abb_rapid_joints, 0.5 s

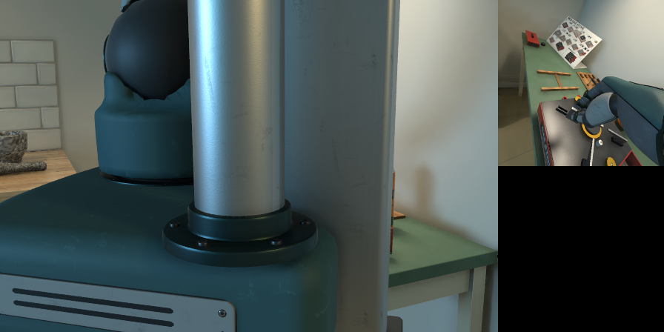R joints 82 38 111 -13 19, 169 -590 169, 22 -13 -97, -12 -99 10, 0, tips 16 40 124, 22 54 125, 5 55 125. Torso joints 728. Base. Camera -147 448 383, 28 -94 -19, -96 -28 -1
MoveAbsJ [81.9,37.5,110.9,-13.2,19.0], vmax, fine, tool0;
g_MoveTo 0.0;
Set_thumb [16.4,39.8,124.3];
Set_index [22.1,53.8,125.4];
Set_middle [5.0,54.6,124.9];
Set_torso [728.1];
Set_base [0.0,0.0,0.0];

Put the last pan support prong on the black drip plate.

MoveAbsJ [81.2,45.3,101.6,-10.5,20.1], vmax, fine, tool0;
Set_thumb [19.6,62.2,115.0];
Set_index [19.9,38.5,118.6];
Set_middle [5.0,46.1,120.8];
